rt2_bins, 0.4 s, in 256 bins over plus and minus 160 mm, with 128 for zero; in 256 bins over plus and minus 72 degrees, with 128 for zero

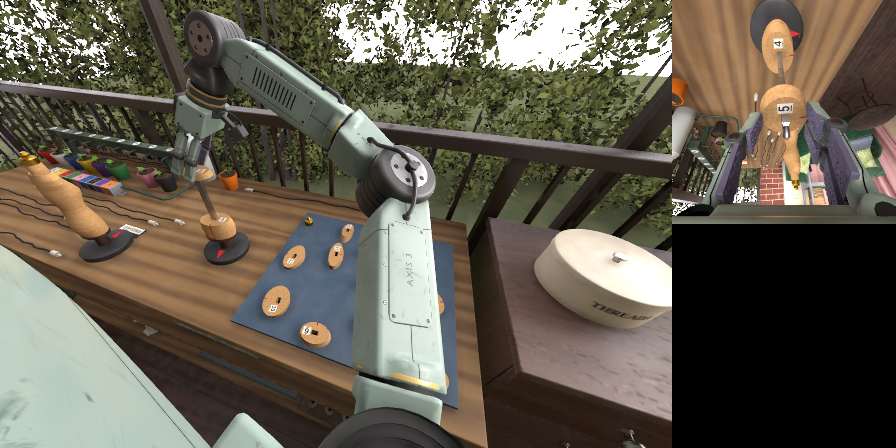R 464 559 268, -26 43 -86, -91 -41 7, 50. Base. Camera 227 44 506, 64 40 -66, 53 -85 0

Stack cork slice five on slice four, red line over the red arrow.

0 128 128 65 128 128 128 161 128 128 128
